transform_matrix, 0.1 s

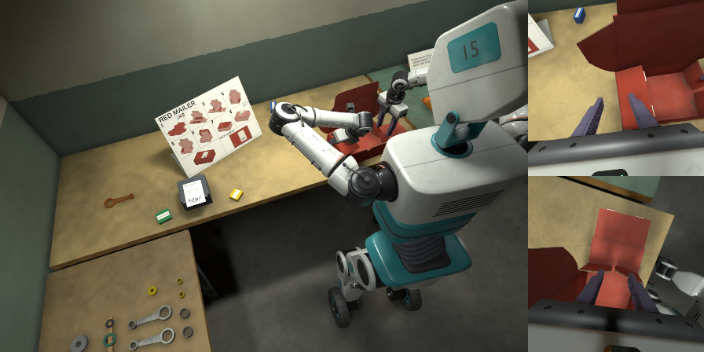R 496 -105 881, 1 0 -100, -97 -25 -1, 56. L 451 134 911, 49 9 -87, 17 -99 0, 59. Base. Camera -380 553 1895, 60 -6 -80, -20 -98 -7
right matrix: 0.245 -0.969 0.007 0.496 -0.969 -0.246 0.000 -0.105 0.002 -0.006 -1.000 0.881; gripper: 0.056
left matrix: 0.856 0.170 0.489 0.451 0.146 -0.985 0.087 0.134 0.496 -0.003 -0.868 0.911; gripper: 0.059
base: 0.000 0.000 0.000

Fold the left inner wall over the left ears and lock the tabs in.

right matrix: 0.244 -0.970 0.000 0.496 -0.970 -0.244 0.000 -0.106 0.000 0.000 -1.000 0.868; gripper: 0.058
left matrix: 0.825 0.171 0.538 0.454 0.143 -0.985 0.093 0.121 0.546 0.001 -0.838 0.900; gripper: 0.061
